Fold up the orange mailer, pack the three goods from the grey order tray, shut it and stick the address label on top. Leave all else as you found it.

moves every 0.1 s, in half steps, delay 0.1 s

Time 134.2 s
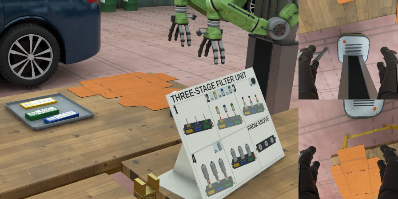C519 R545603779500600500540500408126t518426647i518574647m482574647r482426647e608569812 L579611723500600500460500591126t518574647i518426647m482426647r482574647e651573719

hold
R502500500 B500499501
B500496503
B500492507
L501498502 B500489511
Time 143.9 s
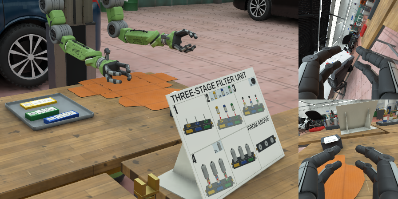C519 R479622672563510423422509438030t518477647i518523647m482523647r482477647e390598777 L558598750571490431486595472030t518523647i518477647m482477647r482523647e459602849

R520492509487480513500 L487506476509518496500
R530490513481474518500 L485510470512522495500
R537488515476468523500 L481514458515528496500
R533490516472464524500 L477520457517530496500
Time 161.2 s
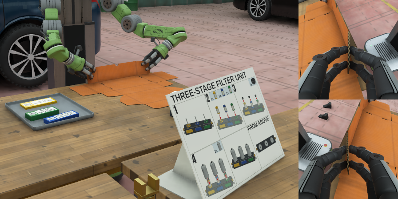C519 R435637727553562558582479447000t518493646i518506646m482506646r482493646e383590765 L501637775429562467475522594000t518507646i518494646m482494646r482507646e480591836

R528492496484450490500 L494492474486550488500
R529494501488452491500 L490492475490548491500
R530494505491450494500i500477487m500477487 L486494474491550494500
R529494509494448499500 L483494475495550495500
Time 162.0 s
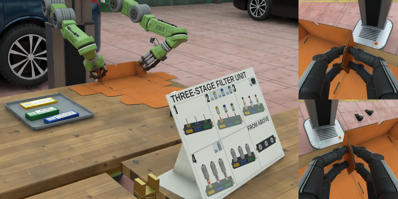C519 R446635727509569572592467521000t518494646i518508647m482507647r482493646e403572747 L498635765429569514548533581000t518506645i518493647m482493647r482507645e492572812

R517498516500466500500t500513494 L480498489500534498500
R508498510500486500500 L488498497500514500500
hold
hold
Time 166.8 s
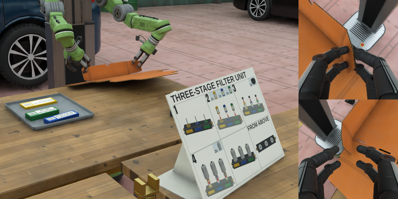C519 R422630731519577561592507463035t519475647i518525647m482525646r482475647e385568766 L488640791444583504520509597000t518508646i518495645m482494646r482508647e467577841

R499496463523550522500e500492451
R499496463523550522500e497496454
R499498463523550522500e496506458 Le500500500
R501498463523548522500
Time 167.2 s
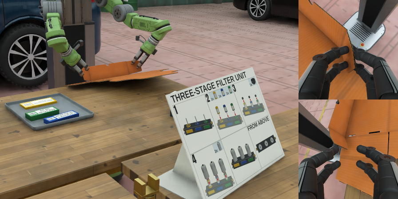C519 R423630723529570565570531436035t519475647i518525647m482525646r482475647e386566755 L488640791444583504520509597000t518508646i518495646m482494646r482508647e467577841

R505496462523548522500
R517494457523550524500
R528494453523550524500
R535494451523550522500
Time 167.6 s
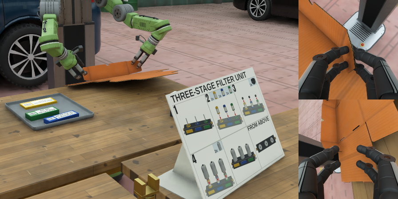C519 R426629714541564565536554424035t519475647i518525647m482525646r482475647e385566746 L488640791444583504520509597000t518508646i518495646m482494646r482508647e467577841

R537494451522550522500
R537496451521550524500
R538500454521550524500
R538526462515536516500
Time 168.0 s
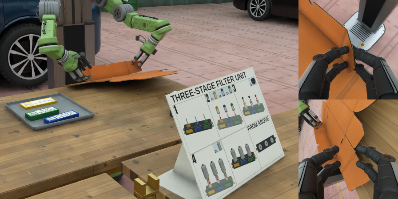C519 R434628703553561559498571429035t519475647i518525647m482525646r482475647e386565738 L488640791444583504520509597000t518508646i518495646m482494646r482508647e467577841

R537556474506520508500
R526550488501508502500 Li500517492r500476486
R511522497
hold
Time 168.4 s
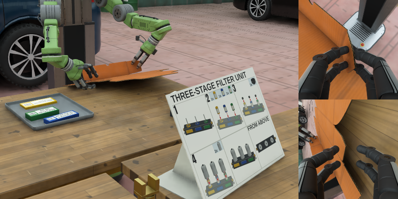C519 R440637697557560556485575435035t519474647i518525647m482525646r482475647e389568732 L489640791444583504520509597000t518508646i518495646m482494646r482508647e467577841

hold
hold
hold
hold
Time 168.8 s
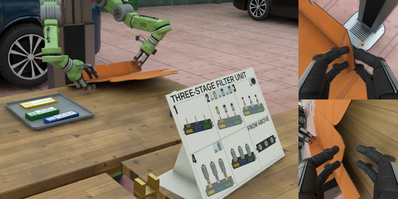C519 R440637697557561555485574435035t519474647i518525647m482525646r482475647e389568732 L488640791444583504520509597000t518508646i518495646m482494646r482508647e467577841

hold
R501498502
hold
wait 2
R518502521510500500500e511508498
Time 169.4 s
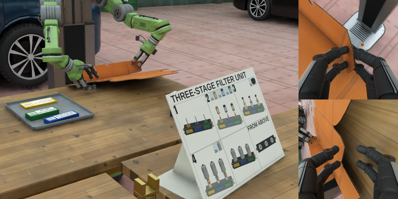C519 R441637697557561555485574435035t519474647i518525647m482525646r482475647e389568732 L488640791444583504521509597000t518508646i518495646m482494646r482508647e467577841

R534506537518498500500
R540506539 Lt500483490i500516493m500520490
R536500529
R523498522
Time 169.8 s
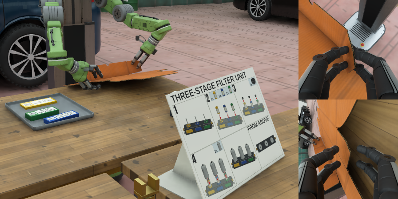C519 R446638703557556560485579441035t519474647i518525647m482525646r482475647e392569732 L488640791444583504521509597000t518508646i518495646m482494646r482508647e467577841

R511498513t500504500i500497500m500498500r500503500
R505500505505498497500t500506500i500494500m500495500r500505500
R502500500507498496500t500506500r500505500
Rt500506500i500494500m500495500r500505500
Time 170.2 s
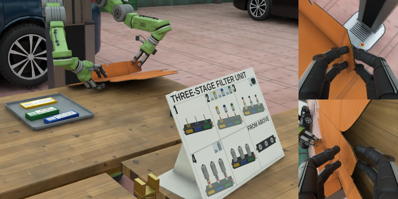C519 R450638706557555561486580441030t519478647i518523647m482524646r482477647e394570734 L488640791444583504520509597000t518508646i518494646m482494646r482508647e467577841

Rt500506500i500494500m500495500r500505500
Rt500506500i500494500r500505500
Rt500506500i500494500m500495500r500505500
R499498504t500506500i500494500m500495500r500505500
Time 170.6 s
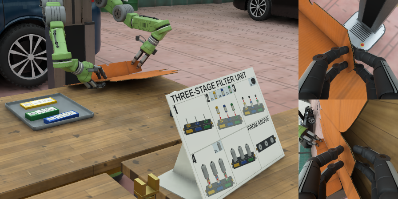C519 R450638705557553563487581443015t519485647i518516647m482518646r482483647e394569732 L488640791444583504521509597000t518508646i518494646m482494646r482507647e467577841

Rt500506500i500494500r500505500
Rt500506500i500494500m500495500r500506500
Rt500506499i500494499m500495500r500506499 Lt500485492i500513494m500517492r500479488
Rt500501499i500499499m500495500r500506500 Lt500494497i500506498m500507497r500491496
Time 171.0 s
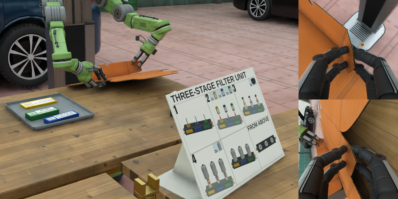C519 R450638706557553563487581443003t519491647i518510647m482513646r482488647e394569732 L488640791444583504520509597000t518508646i518494646m482494646r482507647e467577841

Rm500495500r500505500 Lt500501500i500500501m500499500r500501500
Rt500505498i500494498m500497499r500503499 Lt500501500i500499500r500501500
Rt500514495i500481492m500485493r500514493 Lt500501500i500498500m500498500r500501500
Rt500521490i500470484m500474485r500525485 Lt500501500i500497500m500498500r500501500
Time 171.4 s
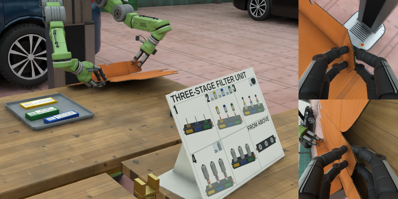C519 R450638706557553563487581443003t519492647i518511647m482510647r482492647e394569732 L488640791445583504520509597001t518511647i518494646m482492646r482510647e467577841

Rt500523487i500465479m500469481r500530481 Lt500504499i500495500m500495500r500504499
Ri500466478m500471482r500530481 Lt500508500i500489500m500489500r500509499
Rr500529481 Li500491500m500491500r500507499
Lt500503500m500494500r500505500
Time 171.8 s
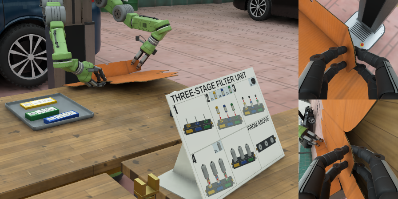C519 R450638706557553563487581443000t519496646i518509647m482507646r482493646e394569732 L489640791445583504520509598010t518514646i518488646m482488646r482513646e467577841

Ri500466479m500473483 L500496502t500501500i500497500r500503500
R497492503495500497500 L518472500t500506500i500493500m500493500r500507500
R497486505491500494500e490512524 L542444498502496500500t500507500i500492500m500493500r500508500e513478491
R496486507491500494500 L548446495509482506500
